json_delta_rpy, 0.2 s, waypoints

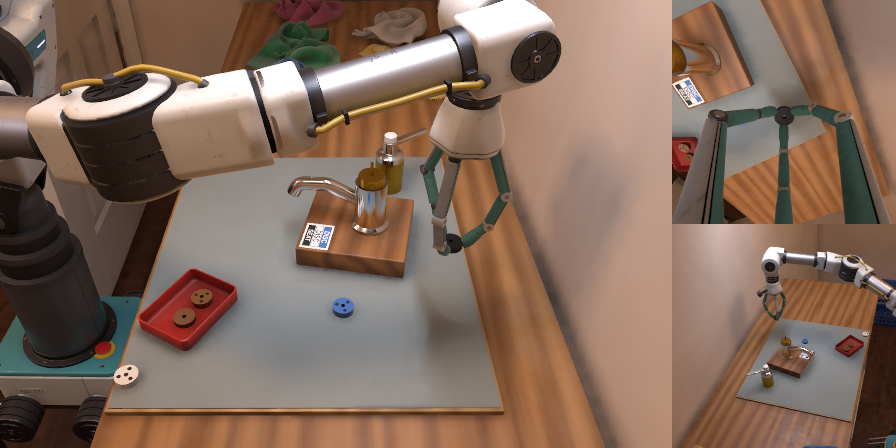R 749 -274 150, 0 0 -100, 51 -86 0, 24, tips 0 -19 198, 16 9 199, -16 9 199. Base. Camera 608 -860 654, -1 77 -63, 100 1 -1

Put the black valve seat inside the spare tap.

{"arm": {"position": {"x": -39.3, "y": 59.9, "z": 33.6}, "rotation": {"roll": 0.2, "pitch": 0.4, "yaw": 0.0}, "grip": 0.05, "thumb": {"thumb_x": 0.0, "thumb_y": 11.8, "thumb_z": -3.3}, "index": {"index_x": -18.1, "index_y": -9.9, "index_z": -7.3}, "middle": {"middle_x": 16.6, "middle_y": -7.5, "middle_z": -6.0}}, "base": {"forward": -0.1, "left": 0.0, "turn_left": 0.0}}
